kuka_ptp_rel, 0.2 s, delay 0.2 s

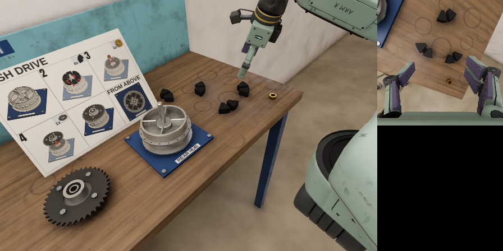R joints 85 104 -55 114 -73 96 -4, 644 -152 171, 37 3 -93, 60 -77 21, 98. Torso joints 594. Base. Camera 184 275 492, 67 -31 -67, -50 -86 -10

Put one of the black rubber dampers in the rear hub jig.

PTP_REL {A1 -3.81, A2 0.41, A3 -5.28, A4 -6.93, A5 -0.14, A6 2.07, A7 -9.84}
SET_torso({t1 0.9})
